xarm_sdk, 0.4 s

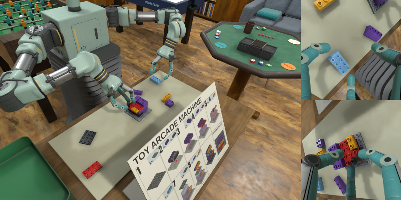R 524 -113 86, 54 35 -77, -65 -41 -64, 33, tips 0 -24 147, 21 13 147, -21 12 147. L 474 148 86, -3 -52 -85, -5 -85 52, 87, tips 0 52 147, 45 -26 147, -45 -26 147. Base. Camera 957 -500 656, -45 56 -69, 75 66 5
right.set_servo_cartesian([524.4, -112.6, 86.4, -140.2, 0.5, -57.4])
right.set_gripper_position(196)
right.move_thumb(0.0, -24.2, 146.9)
right.move_index(21.2, 12.6, 146.6)
right.move_middle(-20.9, 12.4, 146.5)
left.set_servo_cartesian([473.8, 147.5, 86.0, 148.7, 0.1, -3.4])
left.set_gripper_position(521)
left.move_thumb(0.0, 51.5, 146.5)
left.move_index(44.5, -25.8, 146.8)
left.move_middle(-44.7, -25.8, 146.5)
base.move(0.0, 0.0, 0.0)

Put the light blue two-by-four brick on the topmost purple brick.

right.set_servo_cartesian([524.6, -112.2, 108.8, -140.2, 0.5, -57.5])
right.set_gripper_position(194)
right.move_thumb(0.0, -24.4, 146.4)
right.move_index(20.9, 12.9, 146.5)
right.move_middle(-20.5, 11.9, 146.6)
left.set_servo_cartesian([457.3, 148.6, 57.6, 149.2, 0.1, -3.3])
left.set_gripper_position(524)
left.move_thumb(0.0, 51.8, 146.5)
left.move_index(44.8, -26.1, 146.8)
left.move_middle(-45.2, -25.7, 146.5)
base.move(0.0, 0.1, 0.0)
